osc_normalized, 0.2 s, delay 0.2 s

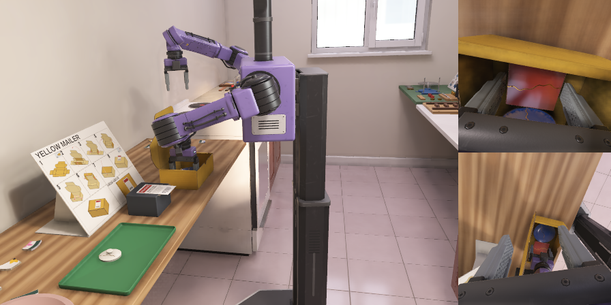R 410 -331 1192, 0 -1 -100, -97 -23 0, 70. L 367 -83 869, 0 0 -100, 98 -19 0, 84. Base. Camera 110 1423 1439, 5 -95 -30, -100 -4 -5

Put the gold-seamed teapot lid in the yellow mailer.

[0.000, 0.000, 0.000, 0.000, 0.000, 0.000, -0.49, 0.000, 0.000, 0.000, 0.000, 0.000, 0.000, -0.92, 0.000, 0.000, 0.000]
